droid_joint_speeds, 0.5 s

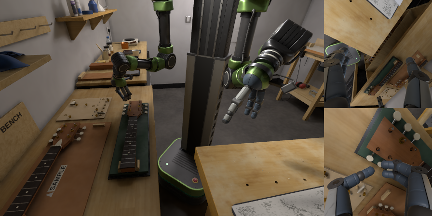R joints 7 -12 120 -34 -109 -99, 361 -292 83, -1 14 -99, 18 97 14, 13, tips 0 -16 130, 12 14 131, -12 15 131. L joints 32 -3 141 40 -92 149, 441 324 273, 27 -10 -96, 91 -31 29, 126, tips 0 75 145, 12 -74 147, -12 -74 147. Torso joints 756. Base. Camera 880 360 557, -67 -49 -56, -58 81 -2

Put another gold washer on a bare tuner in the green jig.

[0.42, 0.43, -0.48, -0.18, 0.00, 0.26, 0.89, 0.000, 0.000, 0.000, 0.000, 0.000, 0.000, 0.000, 0.000, 0.000, 0.00, 0.00, 0.00, 0.00, 0.00, 0.00, 0.00, 0.000, 0.000, 0.000, 0.000, 0.000, 0.000, 0.000, 0.000, 0.000, 0.000, 0.000, 0.000, 0.000]
